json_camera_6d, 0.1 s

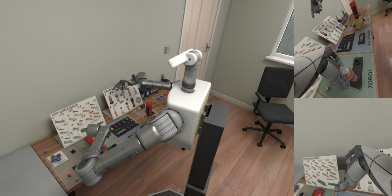R -242 -56 1633, -60 79 -12, -67 -42 61, 58, tips 10 0 134, 16 101 136, 6 47 81, -11 43 71. L -307 314 1417, -3 84 54, -10 53 -84, 16, tips 16 -28 122, 18 -71 124, 7 -49 67, -11 -46 60. Base. Camera 1152, 5 -84 -53
{"right": {"position": [-0.242, -0.056, 1.633], "rotation": [-0.433, -0.446, -0.783, -0.671, -0.421, 0.611], "gripper": 0.058, "thumb": [0.010, 0.000, 0.134], "index": [0.016, 0.101, 0.136], "middle": [0.006, 0.047, 0.081], "ring": [-0.011, 0.043, 0.071]}, "left": {"position": [-0.307, 0.314, 1.417], "rotation": [0.995, 0.076, -0.065, -0.096, 0.533, -0.841], "gripper": 0.016, "thumb": [0.016, -0.028, 0.122], "index": [0.018, -0.071, 0.124], "middle": [0.007, -0.049, 0.067], "ring": [-0.011, -0.046, 0.060]}, "base": [0.000, 0.000, 0.000]}

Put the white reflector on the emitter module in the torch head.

{"right": {"position": [-0.209, -0.059, 1.657], "rotation": [-0.391, -0.467, -0.793, -0.699, -0.410, 0.586], "gripper": 0.044, "thumb": [0.012, 0.009, 0.132], "index": [0.016, 0.091, 0.131], "middle": [0.007, 0.047, 0.081], "ring": [-0.011, 0.043, 0.071]}, "left": {"position": [-0.306, 0.311, 1.415], "rotation": [0.995, 0.076, -0.065, -0.096, 0.531, -0.842], "gripper": 0.016, "thumb": [0.016, -0.027, 0.122], "index": [0.018, -0.071, 0.124], "middle": [0.007, -0.048, 0.068], "ring": [-0.011, -0.046, 0.060]}, "base": [0.000, 0.000, 0.000]}
